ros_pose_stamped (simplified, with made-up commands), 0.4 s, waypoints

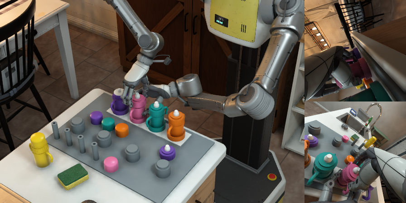R 551 -155 115, 0 0 -100, 99 -12 0, 66, tips 12 10 134, 25 92 136, 7 92 136, -11 44 71. L 545 -154 54, 94 -12 -32, 12 99 0, 49, tips 13 -17 134, 25 -82 135, 7 -84 135, -11 -84 131. Base. Camera 1700 908 1366, -59 -51 -63, -63 77 -3
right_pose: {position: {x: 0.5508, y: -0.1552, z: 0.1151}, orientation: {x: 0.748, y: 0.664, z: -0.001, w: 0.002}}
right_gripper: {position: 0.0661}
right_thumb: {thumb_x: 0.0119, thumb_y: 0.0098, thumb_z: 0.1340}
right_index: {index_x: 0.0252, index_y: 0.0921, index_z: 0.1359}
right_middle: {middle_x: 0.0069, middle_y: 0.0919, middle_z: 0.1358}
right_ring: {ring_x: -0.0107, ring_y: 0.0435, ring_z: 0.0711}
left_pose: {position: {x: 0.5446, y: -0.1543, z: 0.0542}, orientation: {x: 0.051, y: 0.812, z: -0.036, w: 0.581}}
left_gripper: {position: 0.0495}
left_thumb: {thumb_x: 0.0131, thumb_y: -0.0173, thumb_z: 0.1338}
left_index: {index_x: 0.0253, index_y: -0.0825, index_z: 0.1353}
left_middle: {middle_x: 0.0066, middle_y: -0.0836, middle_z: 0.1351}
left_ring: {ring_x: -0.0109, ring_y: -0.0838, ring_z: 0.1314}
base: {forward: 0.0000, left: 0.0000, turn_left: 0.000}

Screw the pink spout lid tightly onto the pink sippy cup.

right_pose: {position: {x: 0.5510, y: -0.1558, z: 0.1151}, orientation: {x: 0.748, y: 0.664, z: -0.001, w: 0.002}}
right_gripper: {position: 0.0635}
right_thumb: {thumb_x: 0.0119, thumb_y: 0.0118, thumb_z: 0.1340}
right_index: {index_x: 0.0252, index_y: 0.0911, index_z: 0.1358}
right_middle: {middle_x: 0.0069, middle_y: 0.0890, middle_z: 0.1358}
right_ring: {ring_x: -0.0107, ring_y: 0.0438, ring_z: 0.0705}
left_pose: {position: {x: 0.5445, y: -0.1547, z: 0.0540}, orientation: {x: 0.051, y: 0.811, z: -0.036, w: 0.581}}
left_gripper: {position: 0.0345}
left_thumb: {thumb_x: 0.0141, thumb_y: -0.0713, thumb_z: 0.1118}
left_index: {index_x: 0.0230, index_y: -0.0496, index_z: 0.1253}
left_middle: {middle_x: 0.0057, middle_y: -0.0649, middle_z: 0.1300}
left_ring: {ring_x: -0.0114, ring_y: -0.0753, ring_z: 0.1300}
